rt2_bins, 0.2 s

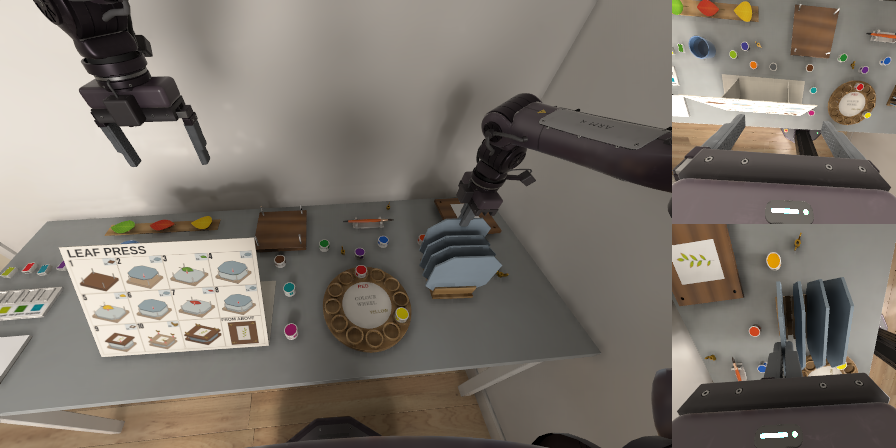R 584 -374 213, 0 1 -100, -100 2 0, 4. L 540 263 460, 0 0 -100, 0 -100 0, 110. Base. Camera 138 -6 709, 67 -4 -74, -6 -100 0

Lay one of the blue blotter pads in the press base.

0 126 134 149 139 116 140 255 128 128 128 128 128 128 0 128 128 128
